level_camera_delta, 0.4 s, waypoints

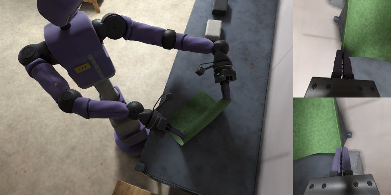R 45 678 171, 85 37 -38, 25 -91 -32, 2. L 221 680 311, 6 35 -94, -25 91 32, 2. Camera 2189, -10 90 42, 99 11 0

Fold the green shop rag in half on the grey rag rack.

R503506497500500500498 L503507498500500500498
